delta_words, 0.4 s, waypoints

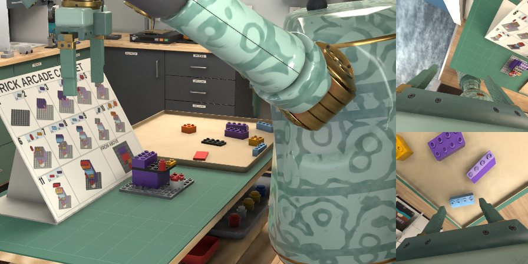R 213 445 1937, 0 100 1, -64 0 76, 77. L -183 193 1063, 0 100 0, 20 0 98, 110. Base. Camera 499, 0 25 97, 100 -1 0

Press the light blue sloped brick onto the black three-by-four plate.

R right 1 down 6 away 1 tipaway 0 L right 0 B500500500
